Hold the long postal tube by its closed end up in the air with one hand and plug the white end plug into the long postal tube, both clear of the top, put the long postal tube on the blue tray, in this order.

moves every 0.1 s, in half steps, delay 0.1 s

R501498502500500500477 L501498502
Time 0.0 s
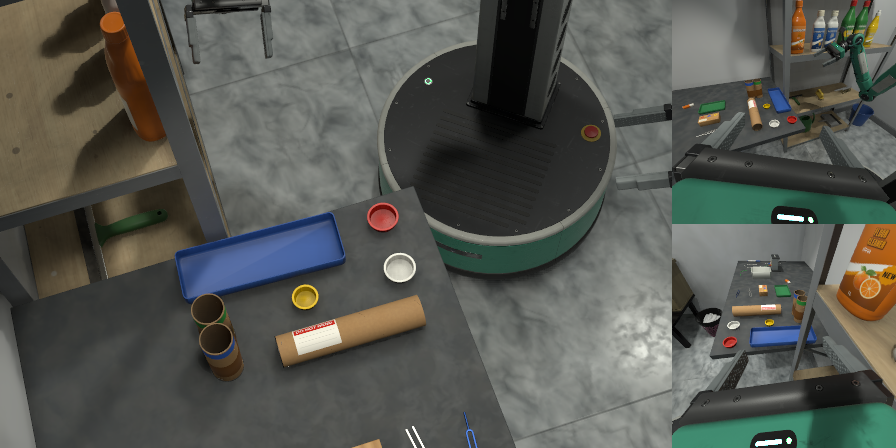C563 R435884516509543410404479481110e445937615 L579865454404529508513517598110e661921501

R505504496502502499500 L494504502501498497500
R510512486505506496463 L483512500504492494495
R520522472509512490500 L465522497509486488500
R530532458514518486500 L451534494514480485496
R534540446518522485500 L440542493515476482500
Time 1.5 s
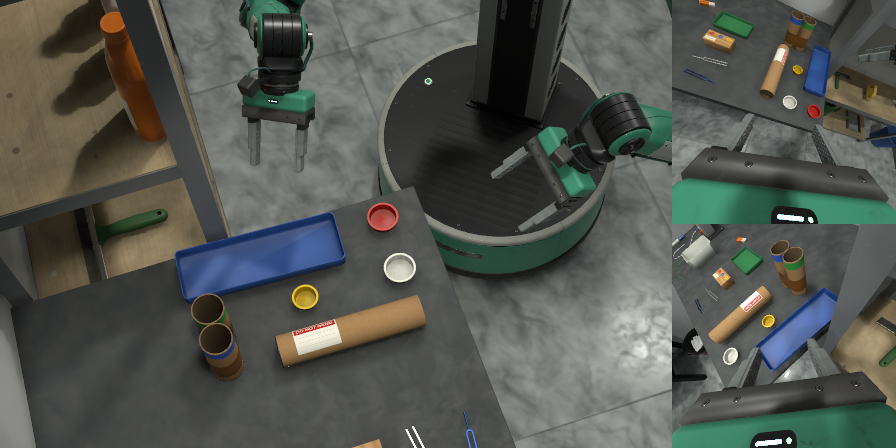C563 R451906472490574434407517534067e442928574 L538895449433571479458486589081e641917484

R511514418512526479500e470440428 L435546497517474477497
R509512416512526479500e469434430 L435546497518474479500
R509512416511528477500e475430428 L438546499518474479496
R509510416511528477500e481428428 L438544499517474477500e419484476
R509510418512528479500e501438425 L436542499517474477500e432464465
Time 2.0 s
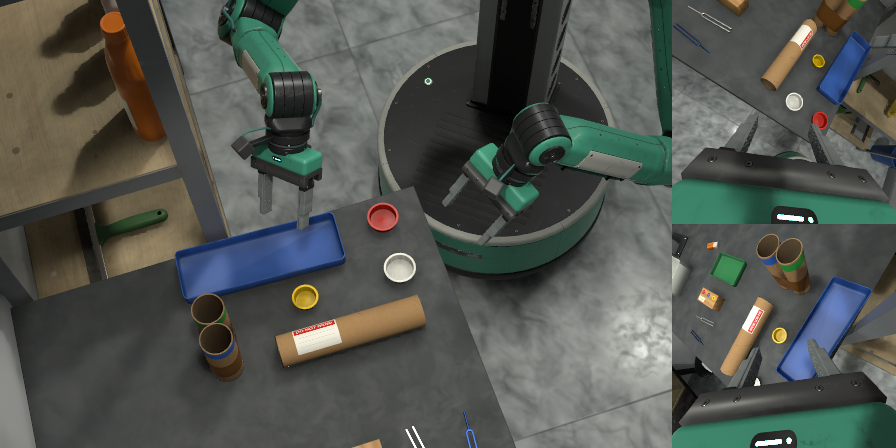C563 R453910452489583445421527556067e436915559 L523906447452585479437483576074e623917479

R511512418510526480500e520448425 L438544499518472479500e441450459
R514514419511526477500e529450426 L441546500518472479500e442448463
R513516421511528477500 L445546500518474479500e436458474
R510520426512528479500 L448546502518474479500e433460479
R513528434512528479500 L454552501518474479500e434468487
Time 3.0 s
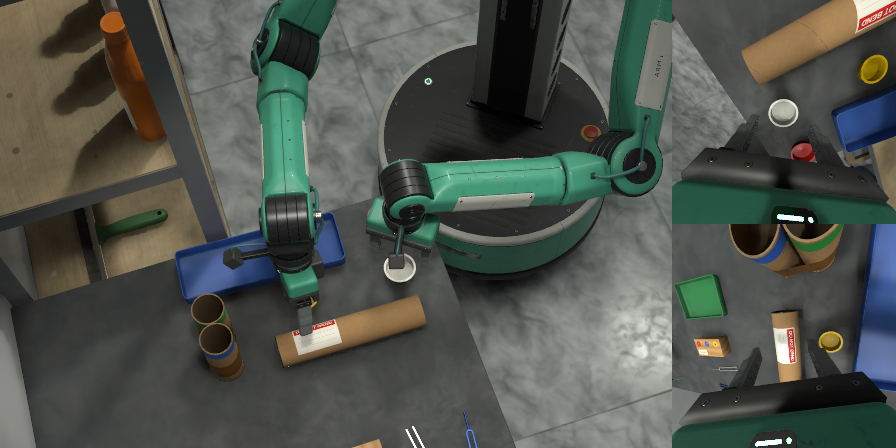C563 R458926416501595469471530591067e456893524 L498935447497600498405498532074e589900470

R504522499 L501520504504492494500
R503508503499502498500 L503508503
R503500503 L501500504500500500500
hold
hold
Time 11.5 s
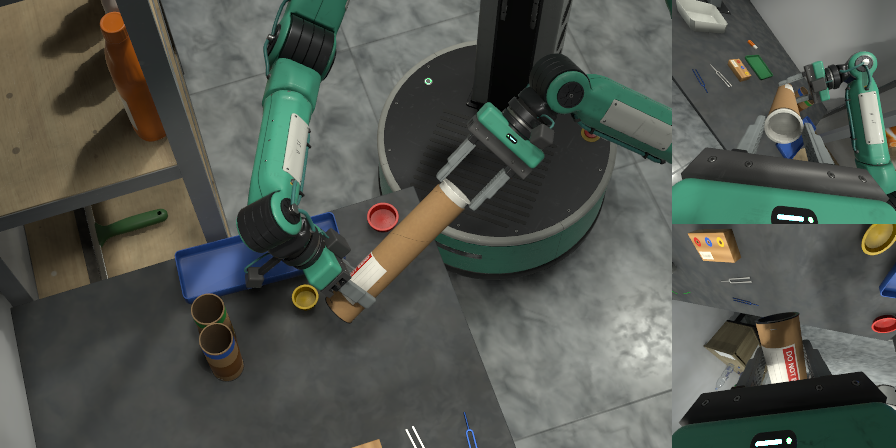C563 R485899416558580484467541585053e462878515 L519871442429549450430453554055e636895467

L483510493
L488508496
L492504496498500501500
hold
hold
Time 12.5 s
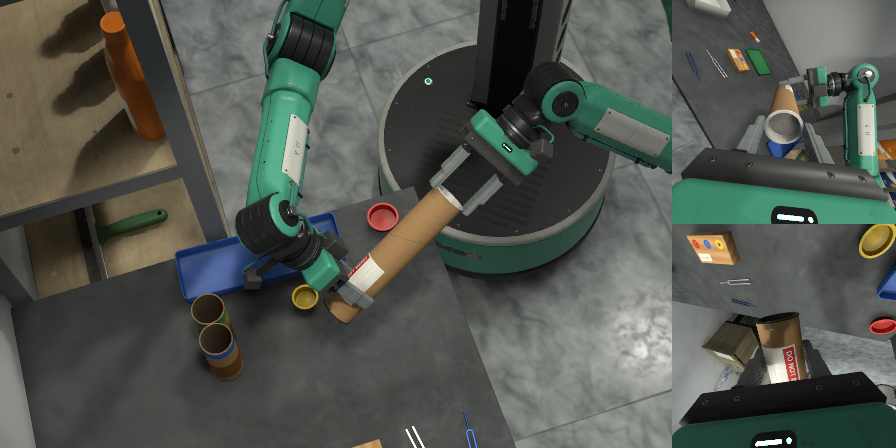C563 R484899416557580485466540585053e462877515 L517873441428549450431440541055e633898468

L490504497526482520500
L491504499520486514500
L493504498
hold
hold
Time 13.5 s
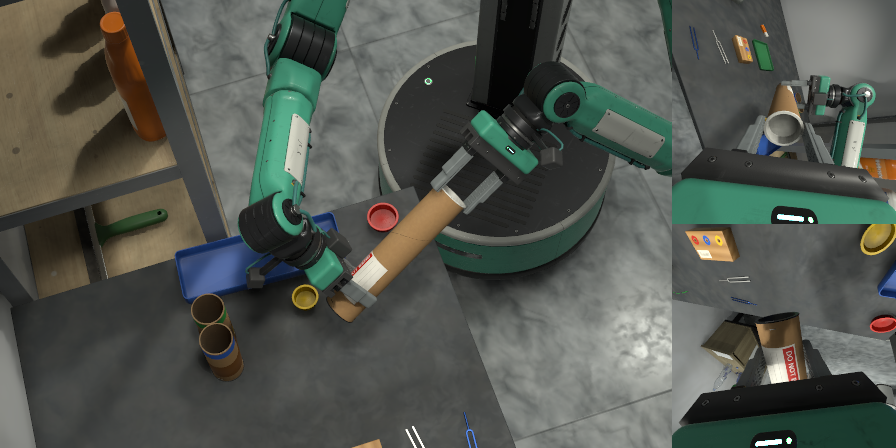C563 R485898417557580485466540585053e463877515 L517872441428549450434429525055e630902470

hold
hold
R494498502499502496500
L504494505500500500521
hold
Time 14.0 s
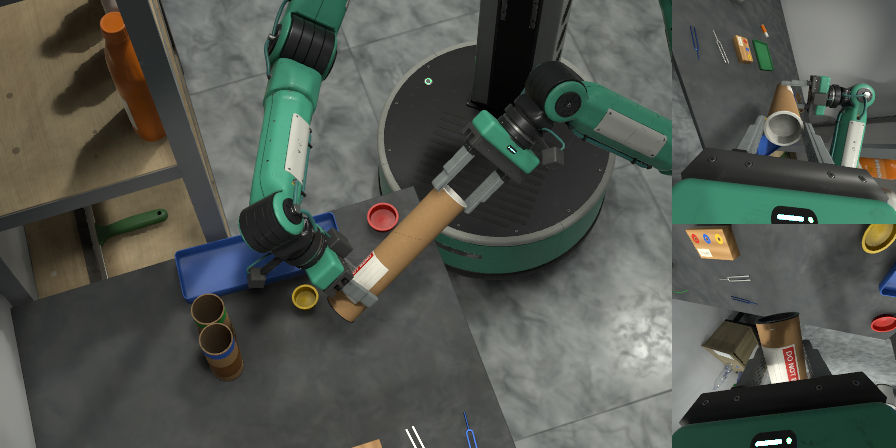C563 R486898417558580485466540585053e463877515 L518872441428549450435429525055e631902470

hold
hold
L501498504
L510492509
R501498504500498500500 L521484518
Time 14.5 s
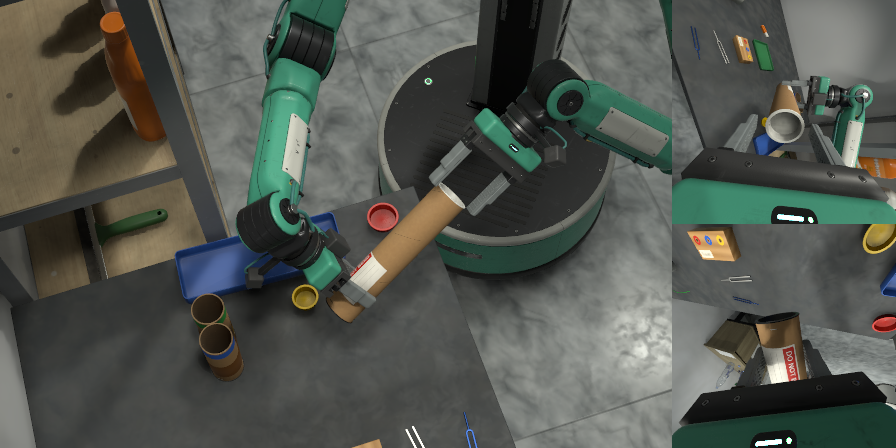C563 R485899416559579484467541585053e462877515 L518872442428549450435428524076e631902470

R502498506499492503500 L538470529
R505500509495486504500 L550462540
R510502509491478505500 L558460543
R510504511487472507500 L555460542
R512504511486468509500 L541468532
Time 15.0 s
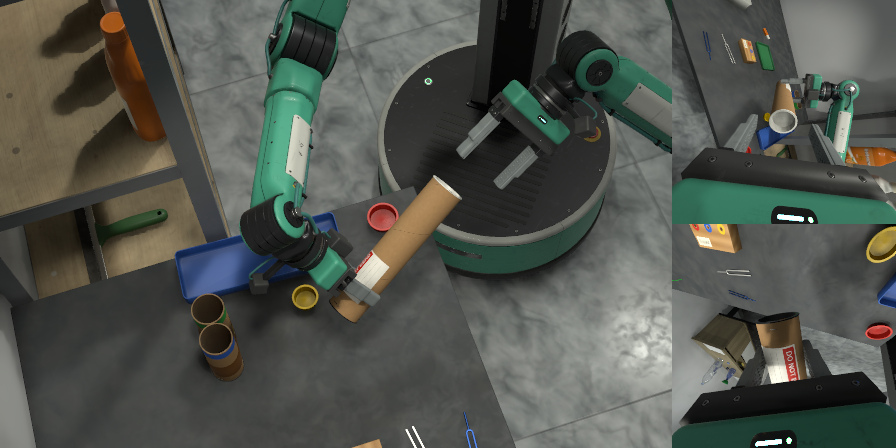C563 R486899417558581488456543578053e463876515 L530864450428549450435428525076e638899470

R510506511486466509500e519486489 L527478522
R510506511488464508500 L511488513
R510508511488464508500
R511506513487464511500
R511506513487464511500 L499498503
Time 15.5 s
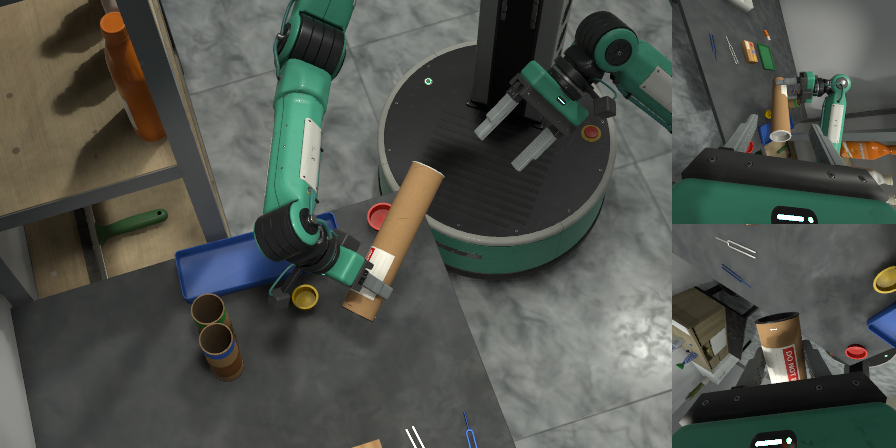C563 R489902419553584496431547555053e466874513 L535860453428549450435428524076e642896470

R510504511486464509500
R510506511486464509500
R510506511486464509500
R510506511486464509500
R510506511486464509500
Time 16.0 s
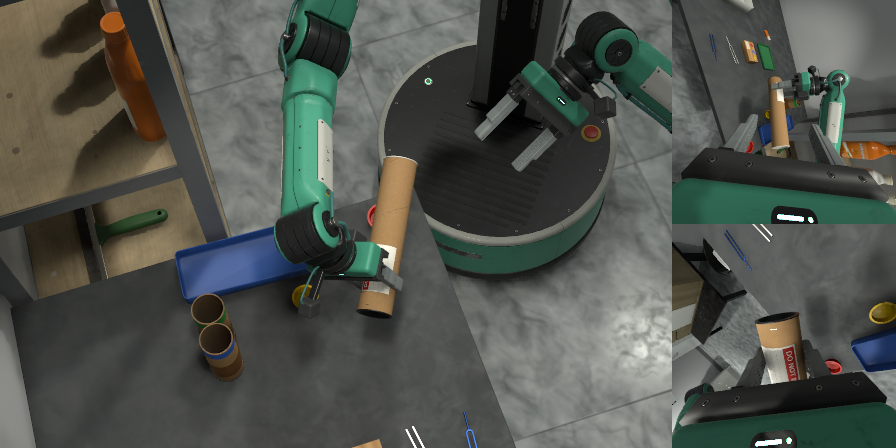C563 R493904421545589502412544519053e469873512 L535860453428549450435428524076e642896470

R510506511486464509500
R510506511486464509500
R510504509486464509500
R510506509486464509500
R510506509486464509500
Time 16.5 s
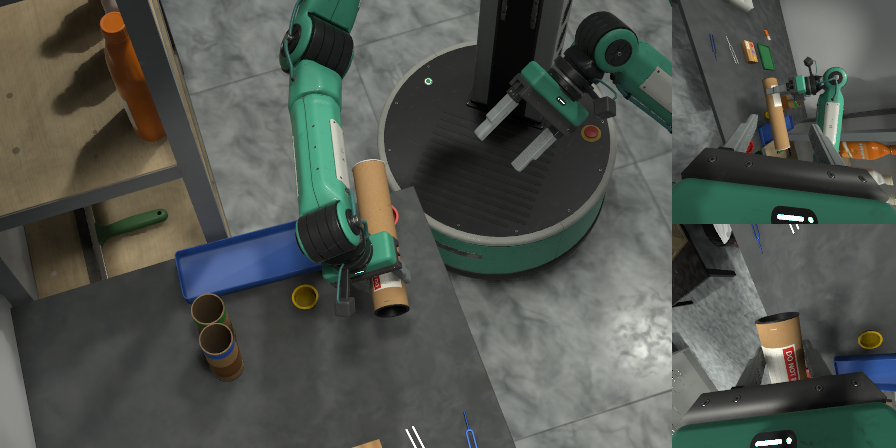C563 R495906422537593503408537488053e469874512 L535860453428549450435428524076e642896470

R510506509486464509500
R510506509488466508500e510506499
R510506509488466508500e510508499
R510506509487464511500
R509506507487464511500
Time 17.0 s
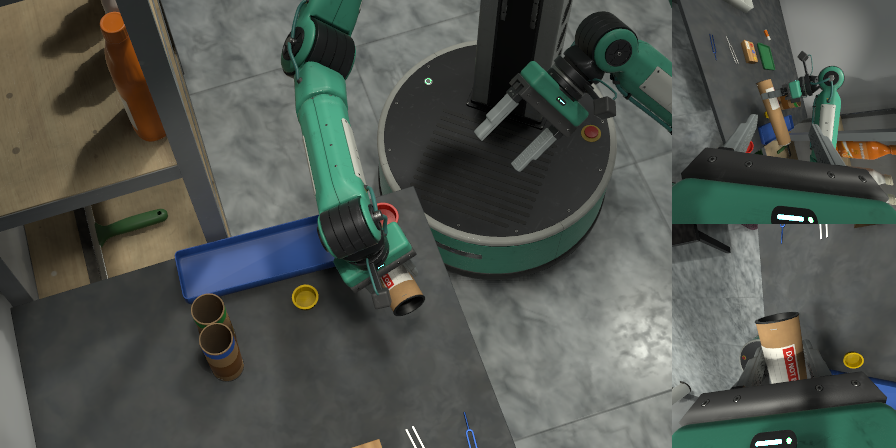C563 R498909424527596502416525451053e469877513 L535860453428549450435428524076e642896469

R509506507486464509500
R505506509486464509500
R502506512486464509500
R495508517488464508500
R486510522490462508500
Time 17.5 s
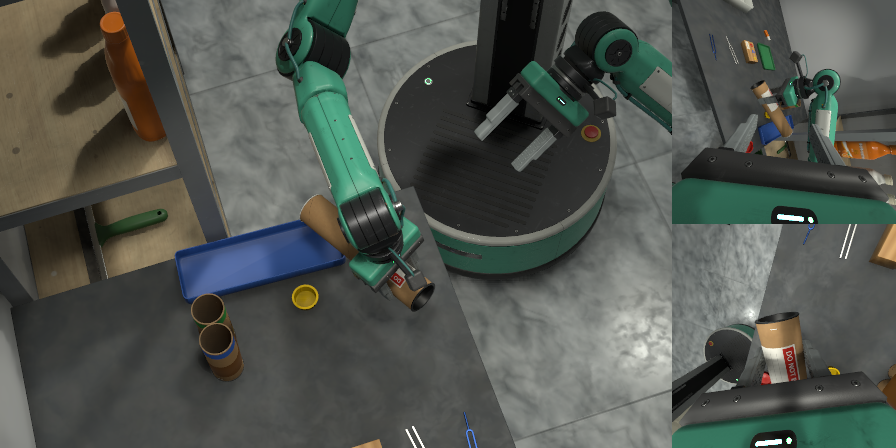C563 R500911426519598498435510424053e466880515 L535860453428549450435428524076e642896469

R474514528492462507500
R467514533494462506500
R456518539496462506500e463524526
R448520544496462508500
R438522552496462508500
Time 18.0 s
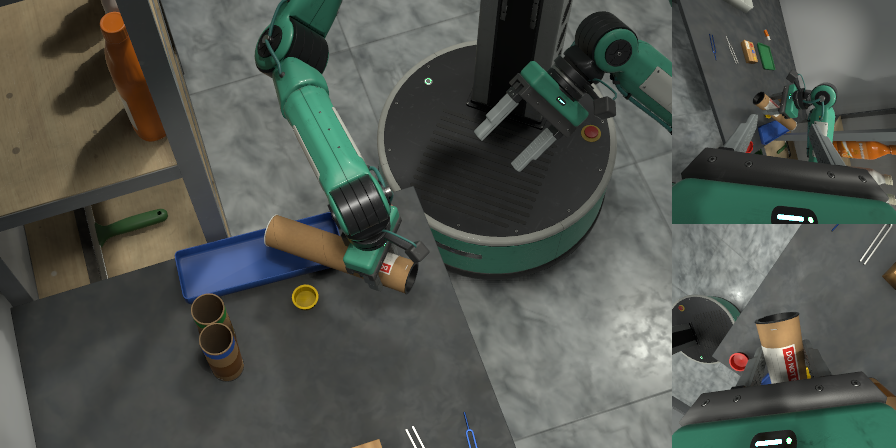C563 R492915433514599497462503408053e458884520 L535860453428549450435428524076e642896469

R431522556498460507500
R423524559500460506500e432508547
R419526560500462506500e425496552
R418526561500462506500
R418526561502462506500
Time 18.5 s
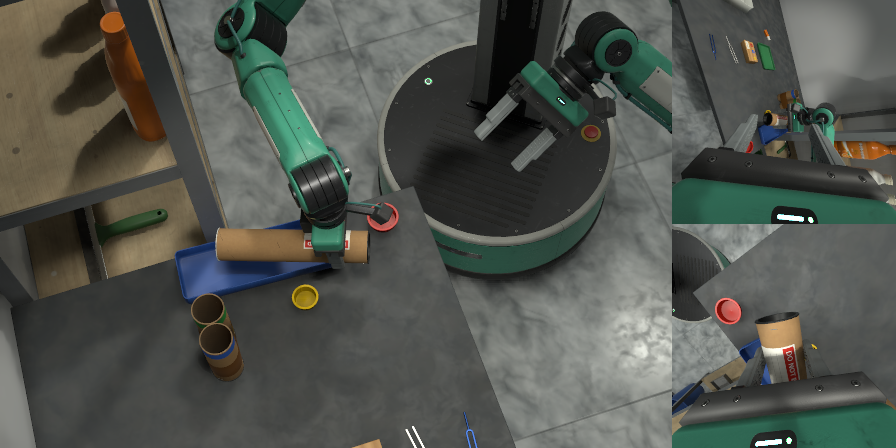C563 R473922447508600499496499400053e440888532 L535860453428549450435428524076e642896470

R423532559502464506500
R433538551499468504500
R457542534499478503500
R478538516501490502500
R493522505
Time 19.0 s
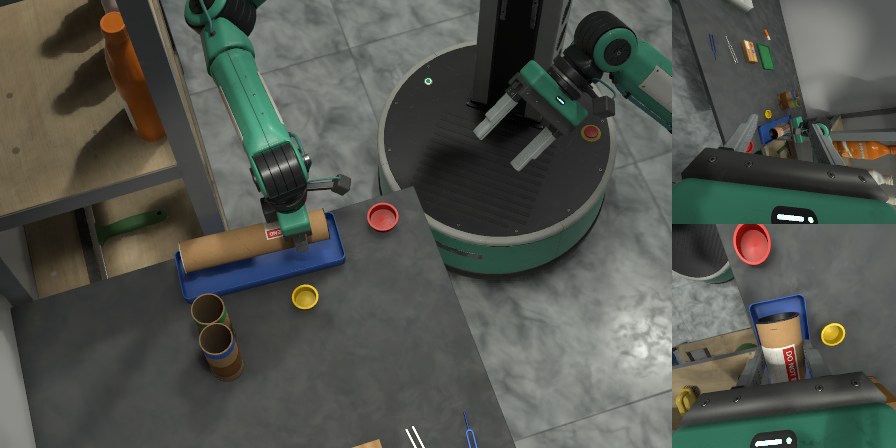C563 R457932459505600501523500403053e427890546 L535860454428549450434429524076e642896470

hold
hold
hold
hold
hold
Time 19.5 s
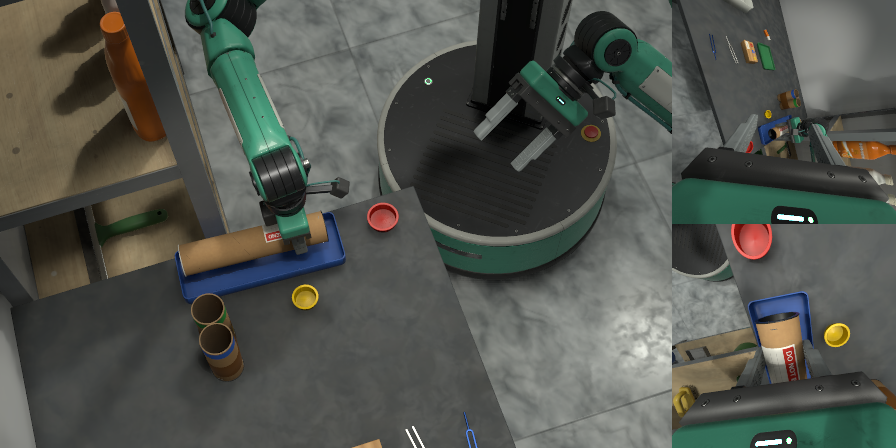C563 R456934459505600501523500403053e427891547 L535860454428549450434429524076e642896470

R503498501
L503498503
R503498501
hold
hold
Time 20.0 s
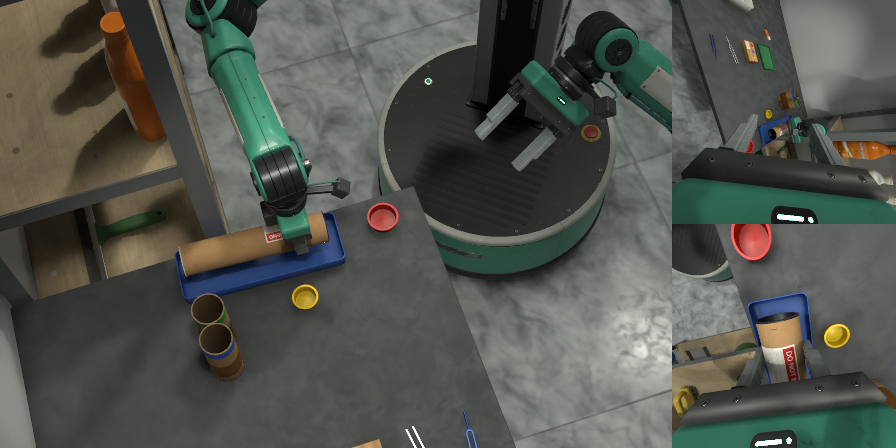C563 R457934459505600501523500403053e427891547 L535860454428549450434429524076e643896470

hold
R502510499498498501500
R504526499
R504538501
R503540501
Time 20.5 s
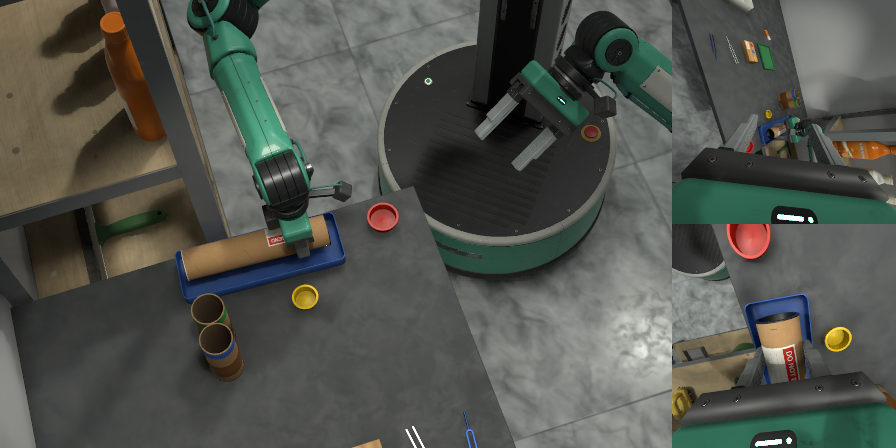C563 R457939458504600501524500403053e428893547 L535860454428549450434429524076e643896470

R501532502
R501522502e510514499
Re509510497
L501498502
hold
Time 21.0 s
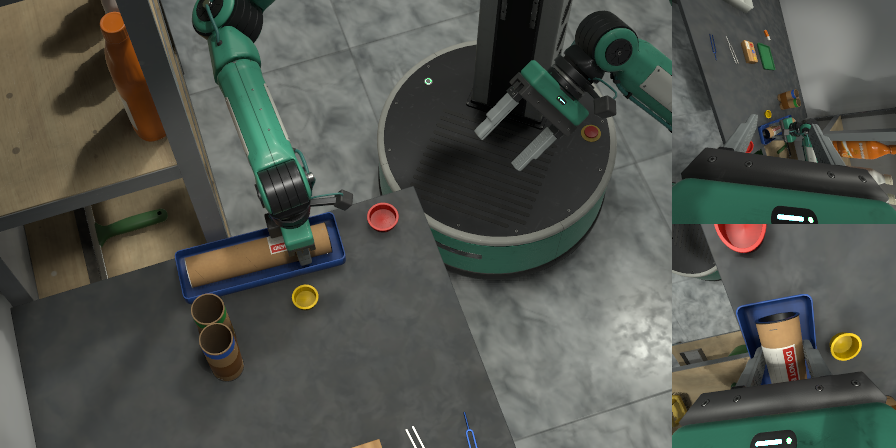C563 R457944458505600501524499403053e429895547 L535860454428549450434429524076e643896470

hold
R501502502501500502510
R501502502501500502507
hold
hold
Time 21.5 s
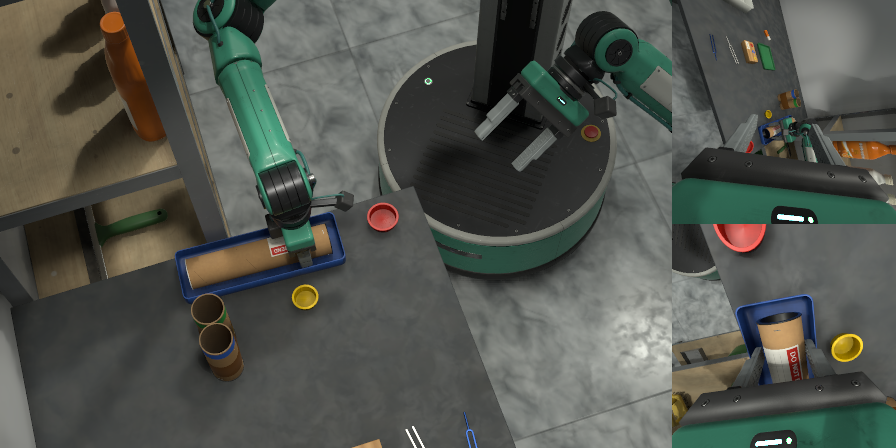C563 R457945458504600501524500403060e429896547 L535860453428549450434429524076e643896470

R501492502
R499478503
R499460503
R498438501
R498420501500500500509
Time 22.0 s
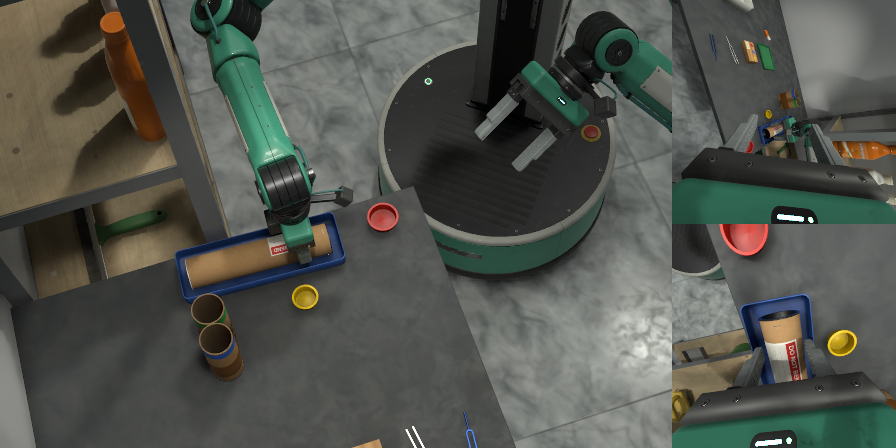C563 R457938458504600501524500403060e428892547 L535860453428549450434429524076e643896470

R499408503
R501410504500500500506
R501426502e491458486
R501450502e490462491
R499474503e495476493
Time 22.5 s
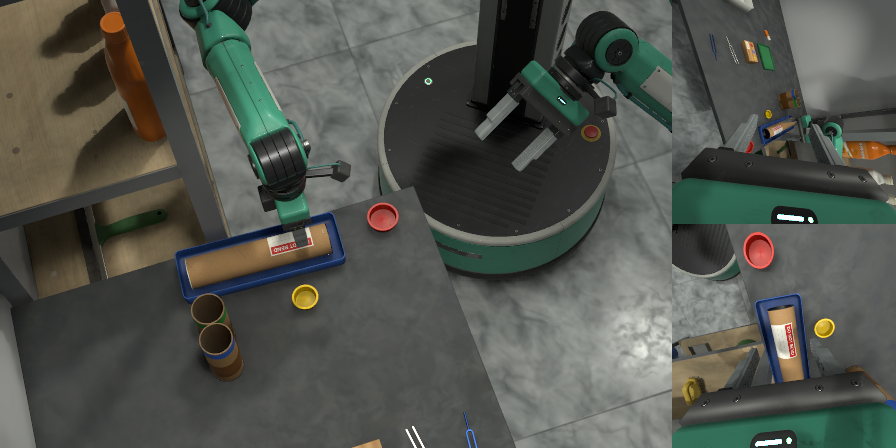C563 R457918458504600501524500403075e425882544 L535860453428549450434429524076e643896470

R501490502e501490496
hold
hold
hold
hold
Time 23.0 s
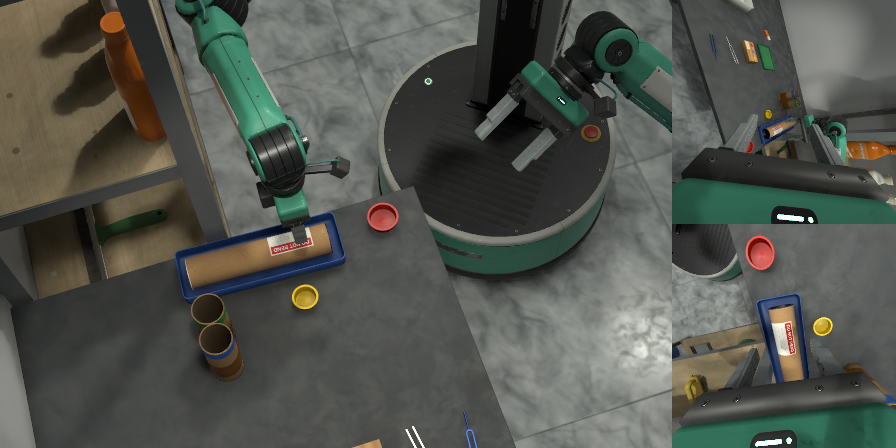C563 R457917458504600501524500403075e424881544 L535860453428549450434429524076e643896470

hold
hold
hold
hold
hold
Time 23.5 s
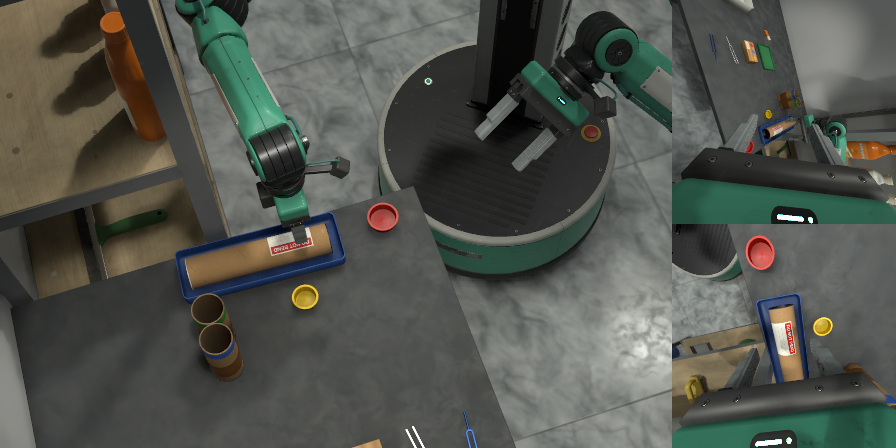C563 R457917458504600501524500403075e424881544 L535860453428549450434429524076e643896470

hold
hold
hold
hold
hold
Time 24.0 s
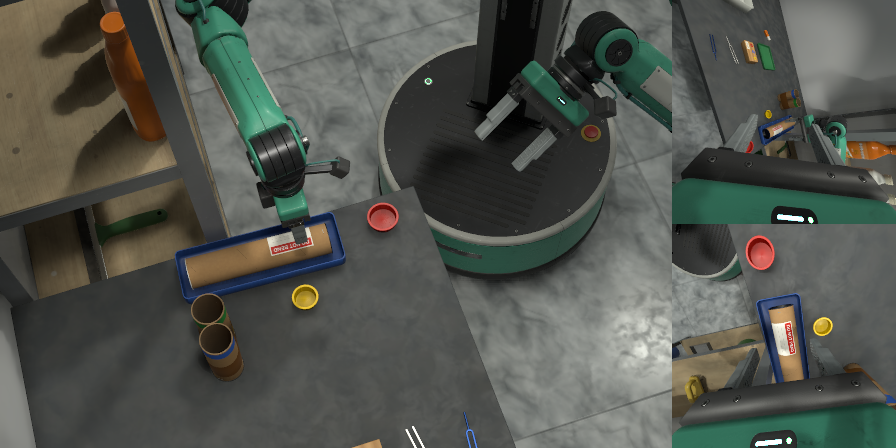C563 R457917458504600501524500403075e424881544 L535860453428549450434429524076e643896470

done
